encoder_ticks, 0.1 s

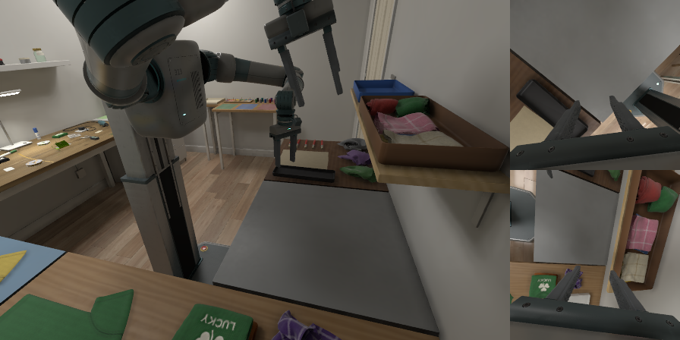R joints 110 45 -80 117 -84 99 -18, 569 -213 1273, 32 0 -95, 95 0 32, 71. L joints 76 42 -96 131 -108 86 50, 430 169 922, 0 0 -100, -65 -76 0, 70. Torso joints 792. Camera 591 -769 1377, -27 85 -46, 96 28 -5
3297,2561,1139,3378,1087,3175,1846,71,2908,2529,956,3542,814,3022,2616,70,792

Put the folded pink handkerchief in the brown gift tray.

3284,2623,1126,3462,1074,3153,1865,71,2908,2529,956,3541,814,3022,2616,70,792
